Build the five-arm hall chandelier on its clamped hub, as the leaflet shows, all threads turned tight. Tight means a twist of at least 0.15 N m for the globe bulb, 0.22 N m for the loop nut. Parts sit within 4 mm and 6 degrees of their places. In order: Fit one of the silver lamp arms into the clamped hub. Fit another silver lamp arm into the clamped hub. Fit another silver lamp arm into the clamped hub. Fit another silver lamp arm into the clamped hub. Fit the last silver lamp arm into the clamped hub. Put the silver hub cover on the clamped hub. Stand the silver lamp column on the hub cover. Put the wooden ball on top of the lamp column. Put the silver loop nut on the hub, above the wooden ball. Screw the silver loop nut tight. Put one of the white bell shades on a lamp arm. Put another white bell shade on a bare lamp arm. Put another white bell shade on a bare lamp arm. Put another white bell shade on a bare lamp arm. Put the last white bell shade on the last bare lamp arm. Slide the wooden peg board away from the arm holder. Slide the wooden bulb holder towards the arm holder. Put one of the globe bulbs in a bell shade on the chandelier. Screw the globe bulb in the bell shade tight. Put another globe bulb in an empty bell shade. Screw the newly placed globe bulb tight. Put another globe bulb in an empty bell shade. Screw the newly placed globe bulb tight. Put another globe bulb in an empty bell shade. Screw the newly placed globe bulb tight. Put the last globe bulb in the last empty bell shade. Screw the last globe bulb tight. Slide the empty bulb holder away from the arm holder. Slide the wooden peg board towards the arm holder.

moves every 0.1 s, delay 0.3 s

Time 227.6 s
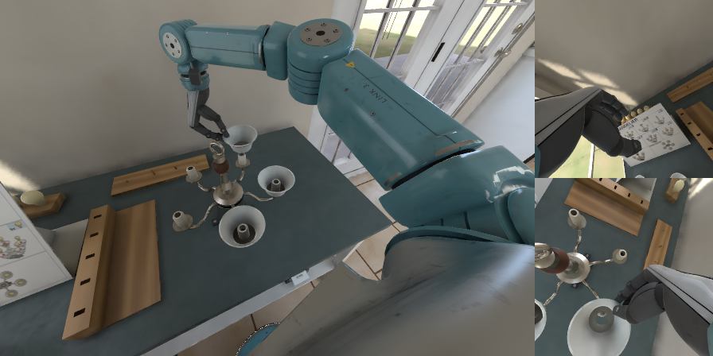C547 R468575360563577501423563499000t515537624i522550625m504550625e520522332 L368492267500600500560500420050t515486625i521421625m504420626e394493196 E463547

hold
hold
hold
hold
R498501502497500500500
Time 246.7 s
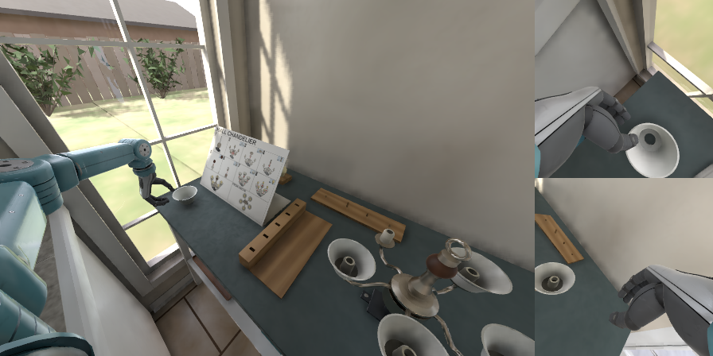C534 R640556275500600500548500588030t515524625i521569625m504569625e624528184 L401617388542577547552437558030t515476624i522431626m505430625e395547310 E528534

L501500500
hold
hold
hold
L504504502t500496500i500506500m499505500
L507508505
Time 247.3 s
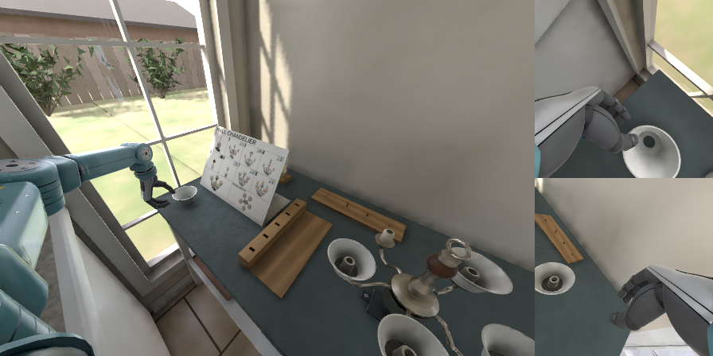C534 R640556275500600500548500588030t515524625i521569625m504569625e624528184 L401618388542577547552437557030t515476624i522431626m505430625e395547310 E528534

L508510506t500496500i500506500
L506509506t500496500i500507499m500505500
L503505504i500506499m500505500
L501502501t500497500i500506500m500505500
Lt500497500i500504500m500505500
Lt500496500i500504500m500505500
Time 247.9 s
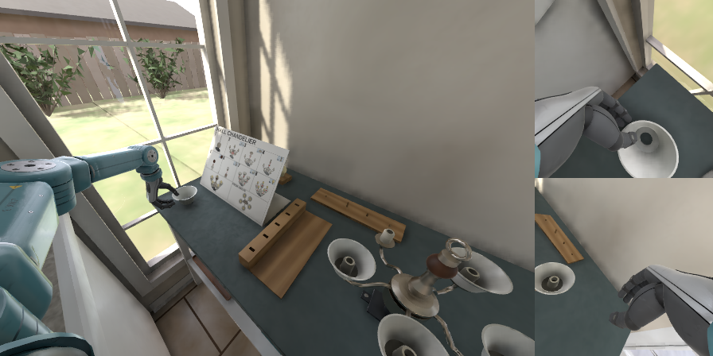C534 R640556275500600500548500588030t515524625i521569625m504569625e624528184 L404622391542577547552437558016t515470624i522441625m504438625e399549313 E528534

Lt500496500i500505500m500505500
Lt500496500i500505500m500505500
Lt500496500m500505500
Lt500496500m500505500
Lt500496500
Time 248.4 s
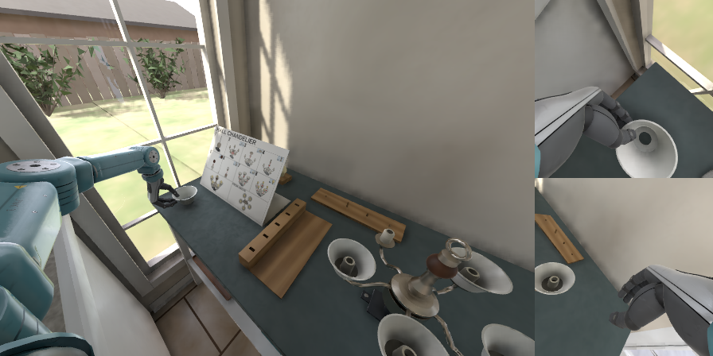C534 R640556275500600500548500588030t515524625i521569625m504569625e624528184 L404622391542577547552437557006t516466624i522446626m504444625e399549313 E528534

Lt500497499i499503499m500501499
Lt500492497i499507497m501502498
Lt501487495i499510496m501504497
hold
Lt501487496m500505498 E491499
